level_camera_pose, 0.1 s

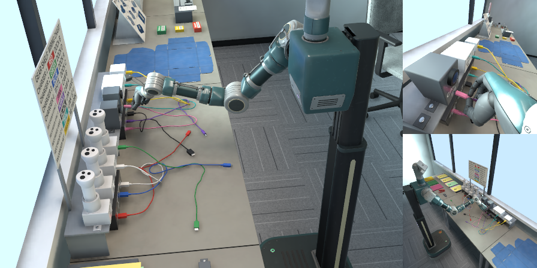R -342 1046 1729, -50 87 -3, -7 -1 100, 0, tips 18 37 107, 19 54 108, 7 43 75, -10 40 66, -22 39 59. Base. Camera 1168, -3 57 82, 100 5 0
R415762682450587497493499600000t500500500i500500500m500500500r500500500l500500500 B500500500

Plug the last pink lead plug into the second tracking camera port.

R412761681450586496492500600000t501508495i502490494m500500497r500500498l501500498 B500500499
